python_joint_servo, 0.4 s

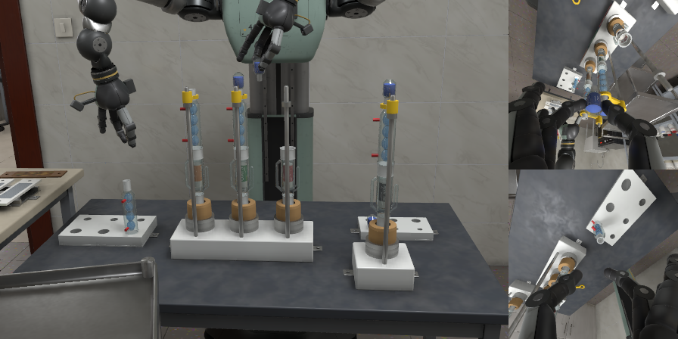R joints 115 50 -131 93 -69 28 -89, 517 -337 281, -15 18 -97, -78 -63 0, 32, tips 0 -26 145, 23 102 129, 0 24 147, -23 100 132. L joints 117 31 -95 120 -63 12 32, 471 -15 450, 18 -38 -91, 90 43 0, 20, tips 0 20 144, 23 -78 145, 0 -17 146, -23 -78 145. Torso joints 795. Base. Camera 1784 99 611, -95 -10 -31, -9 100 -3
right.servo_j([2.015, 0.871, -2.279, 1.620, -1.196, 0.493, -1.555])
right.gripper.move(0.032)
right.move_thumb(0.000, -0.026, 0.145)
right.move_index(0.023, 0.102, 0.129)
right.move_middle(0.000, 0.024, 0.147)
right.move_ring(-0.023, 0.100, 0.132)
left.servo_j([2.048, 0.534, -1.658, 2.091, -1.095, 0.217, 0.562])
left.gripper.move(0.020)
left.move_thumb(0.000, 0.020, 0.144)
left.move_index(0.023, -0.078, 0.145)
left.move_middle(0.000, -0.017, 0.146)
left.move_ring(-0.023, -0.078, 0.145)
torso.move(0.795)
base.move(0.000, 0.000, 0.000)

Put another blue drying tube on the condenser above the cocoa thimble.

right.servo_j([1.803, 0.904, -2.213, 1.475, -1.168, 0.520, -1.697])
right.move_index(0.023, 0.103, 0.129)
right.move_ring(-0.023, 0.102, 0.129)
left.servo_j([2.120, 0.291, -1.612, 1.815, -1.136, 0.311, 0.608])
left.gripper.move(0.005)
left.move_thumb(0.000, 0.008, 0.140)
left.move_middle(0.000, 0.001, 0.139)
